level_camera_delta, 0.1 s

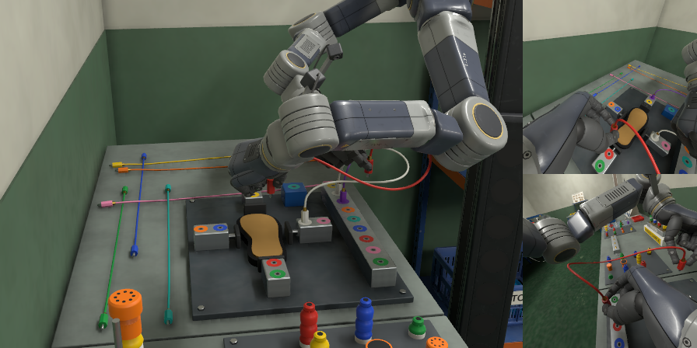R 183 392 1016, 74 65 -17, -22 0 -97, 2, tips 12 36 124, 16 60 126, 7 45 62, -10 43 56, -22 42 50. L 11 389 924, 25 76 59, 92 -1 -39, 3, tips 15 -34 124, 16 -58 124, 7 -45 62, -10 -43 56, -22 -42 51. Base. Camera 593, 0 38 93, 100 0 0

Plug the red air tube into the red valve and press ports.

R499500500500500500499t502509497i501491497m500500500r500500500l500500500 L499500500500500500497t501493498i501507498m500500501r499500500l500500500 B498499513
